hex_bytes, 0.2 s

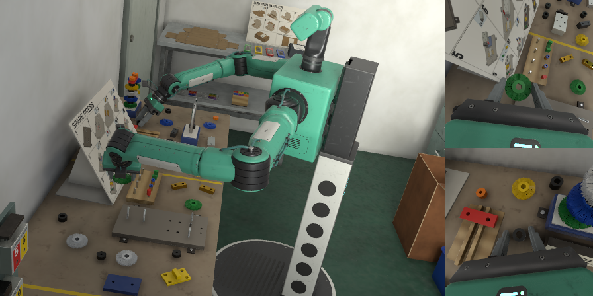R -212 955 2006, -53 82 -22, -37 1 93, 42. L -185 852 1378, -4 83 56, 100 0 7, 56. Base. Camera 1771, 7 46 89, 99 -15 0

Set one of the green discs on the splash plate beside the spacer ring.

8008008008008008009E9A109498328168047E893D800800800
